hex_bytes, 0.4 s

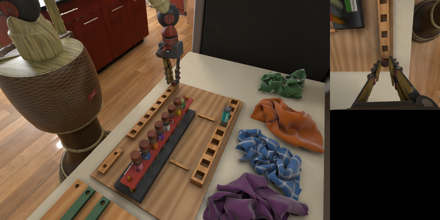R 17 530 739, 6 100 -4, -86 7 50, 24. Camera 595, -3 70 71, 100 4 0

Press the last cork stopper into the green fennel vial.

AE97D95EB800800800E3B
